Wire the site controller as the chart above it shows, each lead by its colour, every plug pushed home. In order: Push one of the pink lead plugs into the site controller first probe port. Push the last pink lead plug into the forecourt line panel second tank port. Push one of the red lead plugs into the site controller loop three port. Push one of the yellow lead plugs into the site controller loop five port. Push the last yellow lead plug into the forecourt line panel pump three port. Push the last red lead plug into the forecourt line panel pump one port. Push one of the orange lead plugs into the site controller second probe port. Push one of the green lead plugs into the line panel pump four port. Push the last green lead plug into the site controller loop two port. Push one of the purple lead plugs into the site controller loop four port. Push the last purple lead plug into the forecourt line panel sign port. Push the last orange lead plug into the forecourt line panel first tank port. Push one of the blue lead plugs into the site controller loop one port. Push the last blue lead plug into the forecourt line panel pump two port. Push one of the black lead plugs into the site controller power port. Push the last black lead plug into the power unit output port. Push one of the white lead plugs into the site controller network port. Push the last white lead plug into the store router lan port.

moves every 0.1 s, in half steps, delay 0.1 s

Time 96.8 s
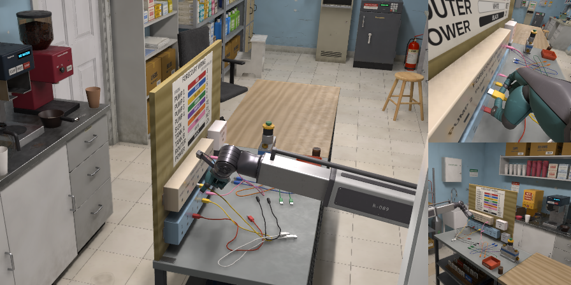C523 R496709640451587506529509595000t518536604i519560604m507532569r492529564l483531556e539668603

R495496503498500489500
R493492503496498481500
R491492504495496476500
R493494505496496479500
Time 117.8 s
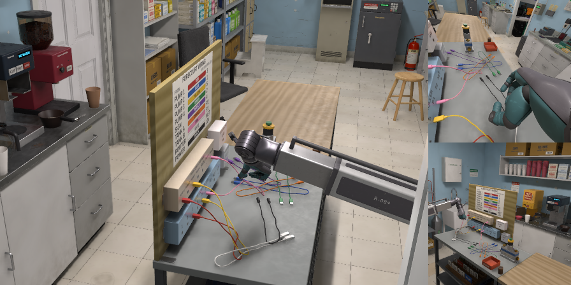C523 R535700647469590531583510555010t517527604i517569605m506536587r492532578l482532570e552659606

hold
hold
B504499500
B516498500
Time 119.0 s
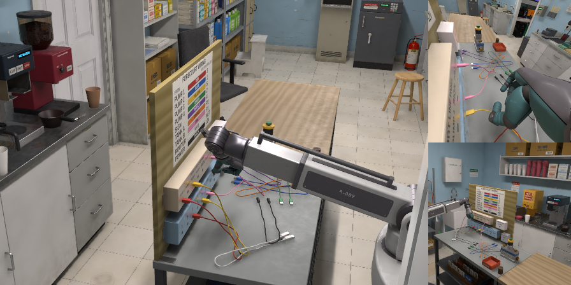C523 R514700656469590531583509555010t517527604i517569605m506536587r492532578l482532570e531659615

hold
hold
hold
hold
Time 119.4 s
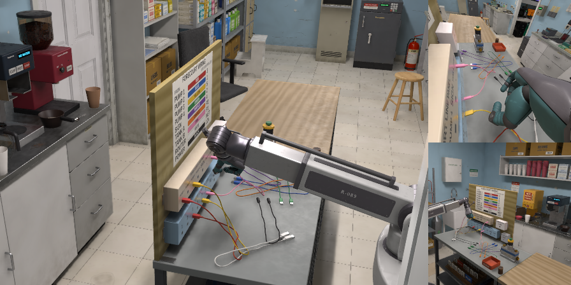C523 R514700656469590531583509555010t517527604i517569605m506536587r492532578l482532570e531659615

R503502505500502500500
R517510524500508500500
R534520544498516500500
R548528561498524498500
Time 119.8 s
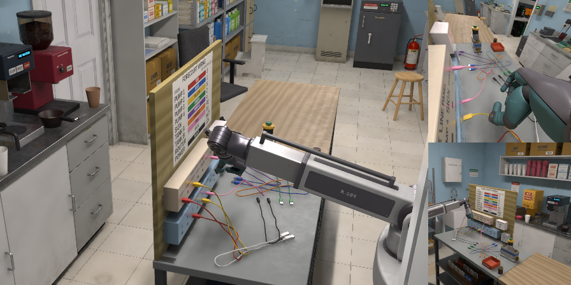C523 R518702661471590533586510550010t517527604i517569605m506536587r492532578l482532570e533661620

R558532574498528498500
R562534576498528498500
R562534576498530498500
R560534576498530498500
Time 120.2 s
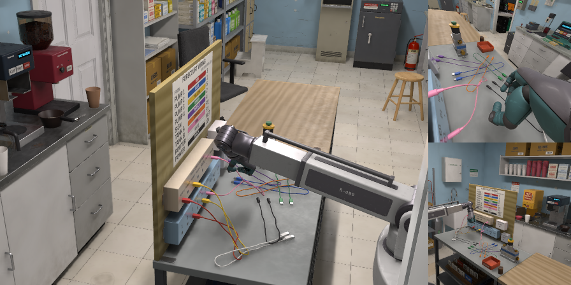C523 R532710678480591537595509529010t517527604i517569605m506536587r492532578l482532570e538667636

R560536576498528500500
R560534576498528500500
R559534578498530498500
R560534576498530498500
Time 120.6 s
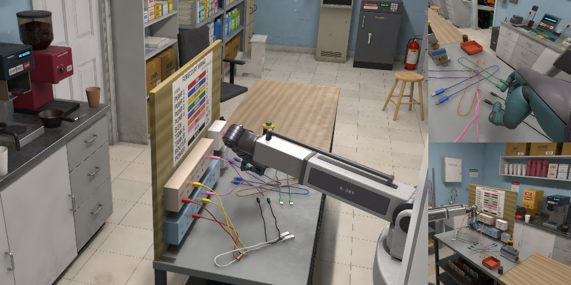C523 R546718695489592538599509508010t517527604i517569605m506536587r492532578l482532570e544673655

R560534576498530500500
R562534576498530500500
R560532576498528498500
R560534576498528498500
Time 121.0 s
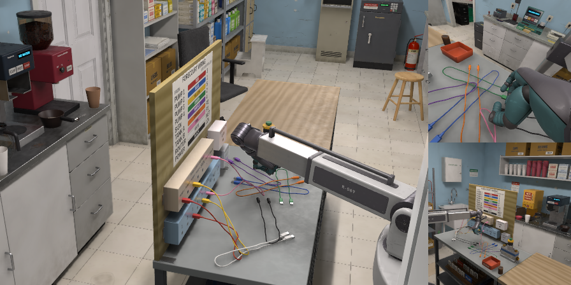C523 R560725712498592538599508485010t517527604i517569605m506536587r492532578l482532570e550679676

R560534576498528500500
R560534576498528500500
R560534576498530500500
R560534576498530500500
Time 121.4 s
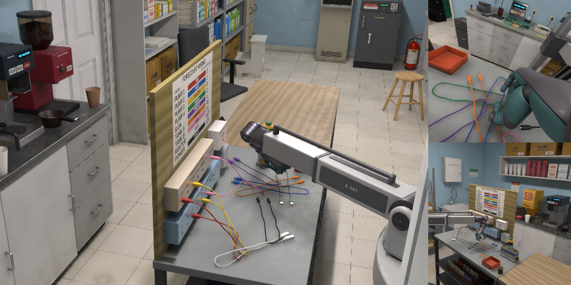C523 R574733729507593536593507463010t517527604i517569605m506536587r492532578l482532570e559686698

R560534574498528500500
R558536572498528500500
R551538566500526500500
R537538547500516500500
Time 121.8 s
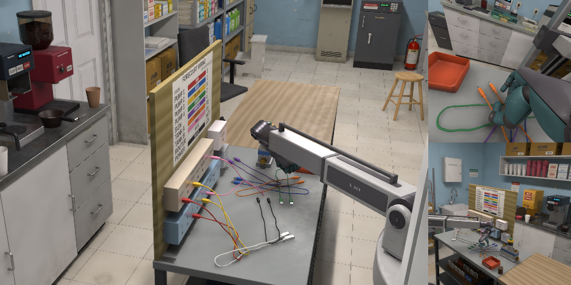C523 R587741744514594532582507444010t517527604i517569605m506536587r492532578l482532570e568693720

R525536526500508500500
R512522511
R504510503
hold
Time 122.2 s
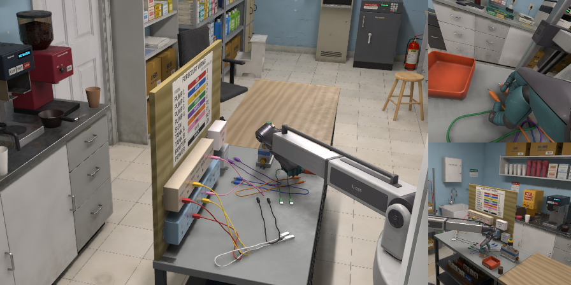C523 R591747748515594531580507441010t517527604i517569605m506536587r492532578l482532570e571698724

R498500500
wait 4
R498498498
R497498495
hold
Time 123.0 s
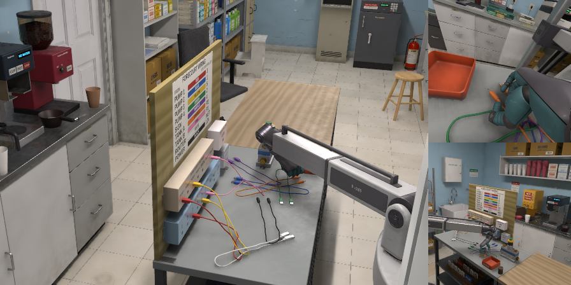C523 R591747748515594531580507441010t517527604i517569605m506536587r492532578l482532570e571698724

hold
hold
R510508502500516500500i500499500
R520518504500530500500t501504499i501496499m500499499r500499498l500500499
R517522506500526500500t500501500i500499500m501500500r500500499l500500501
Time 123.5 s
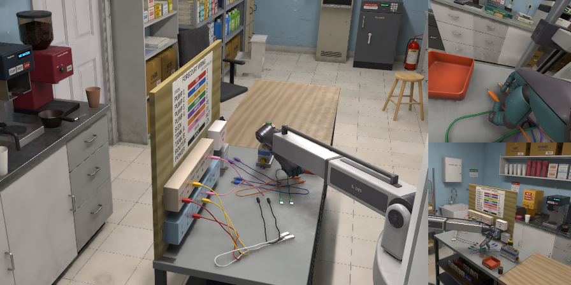C523 R593748748518594530575507434010t517527604i517569605m506536587r492532578l482532570e573699728

R507520504500516500500t500502499i500497499m500500499l501500500
R502516500500508498500t500499500i499500500m500501501l500500501
R500512500
R498510500m500500501
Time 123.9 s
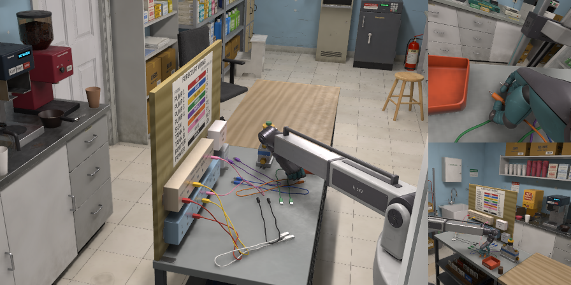C523 R595752749522594528568506427007t517529603i518566605m506536586r492532578l482532570e574703731

R498508500
hold
hold
hold
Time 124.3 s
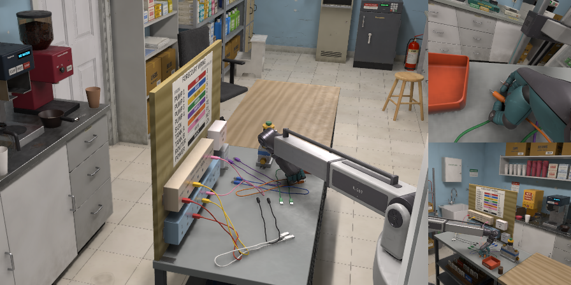C523 R595754749522594528568506427008t517528604i518567605m506536587r492532578l481532570e574704731

R498506502505500497500t500501500i500499500
R497510504507500495500t501504499i501496498m500500498r500499498l501500499
R498512502505500497500t500503500i500497500m500501500r499500500l501501500
R498514500t500504501i501496500m500501501
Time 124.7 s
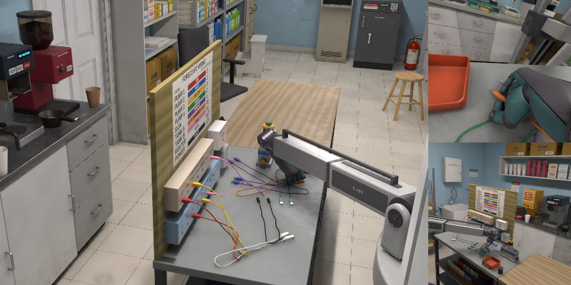C523 R595754749524592530568507427004t518530603i518565604m506535585r492531577l482532570e573705730

Ri500496500r500500501
R498514502t500502500i501495499
Rt500502500
Rt500503500i501496499
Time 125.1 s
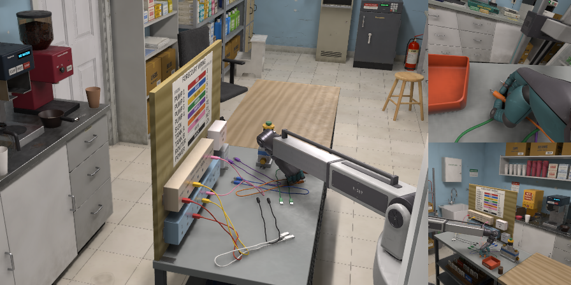C523 R595754749524592530568506427000t518533604i519560604m506535586r491532579l482533570e572705731

Rt500503498i500497498m500501501r500500499
Rt501509494i502490494m500500498r500499496l501499497
Rt502516489i503485489m501498496l501499496
Rt502516490i503485489m501498496r500499496l502499496
